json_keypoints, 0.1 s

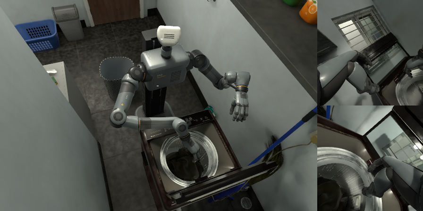R 607 -28 992, 24 -7 -97, 88 43 18, 52, tips 17 14 124, 27 81 125, 6 84 124, -16 84 121. L 538 217 1220, 50 -36 -79, -72 34 -61, 63, tips 17 -7 124, 27 -86 124, 6 -86 125, -16 -87 121. Base. Camera 816 -385 2153, -44 21 -87, 36 93 5
{"right": {"points": [578.7, -19.5, 1108.0, 575.3, -43.7, 985.1, 638.8, -12.9, 998.3], "thumb": [17.0, 14.3, 124.0], "index": [26.7, 81.5, 124.9], "middle": [5.6, 83.6, 124.4], "ring": [-16.0, 84.5, 120.6]}, "left": {"points": [478.6, 260.1, 1315.0, 508.3, 231.6, 1194.9, 568.0, 202.9, 1245.2], "thumb": [17.0, -6.7, 123.7], "index": [27.2, -86.4, 124.5], "middle": [5.6, -86.4, 124.7], "ring": [-16.2, -86.7, 120.8]}, "base": [0.0, 0.0, 0.000]}

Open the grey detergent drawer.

{"right": {"points": [578.4, -9.7, 1103.8, 579.7, -49.3, 984.4, 641.9, -8.3, 995.2], "thumb": [17.0, 11.3, 124.0], "index": [26.6, 83.1, 124.9], "middle": [5.6, 83.1, 124.4], "ring": [-16.0, 82.5, 120.6]}, "left": {"points": [478.2, 260.0, 1315.3, 508.1, 231.5, 1195.3, 567.4, 202.9, 1245.4], "thumb": [17.0, -7.1, 123.7], "index": [27.2, -86.2, 124.5], "middle": [5.6, -86.8, 124.7], "ring": [-16.3, -86.9, 120.8]}}
